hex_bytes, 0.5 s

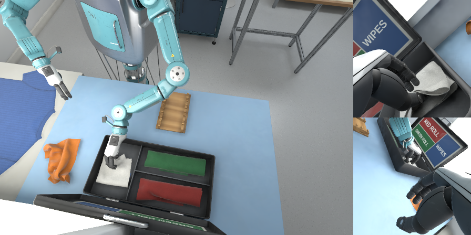R -488 706 490, 11 98 -17, 55 -21 -81, 39, tips 15 20 124, 21 74 126, 4 74 126. L -246 793 190, -6 90 -43, 13 44 89, 15, tips 15 -32 124, 21 -62 125, 4 -61 125. Base. Camera 1683, 3 89 46, 100 -3 0

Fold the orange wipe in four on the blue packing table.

8008008008008008009728008008008008008008008008008088467EE7417FD800C5C80483C7FD7FB7CA80580A7C97FA800800800
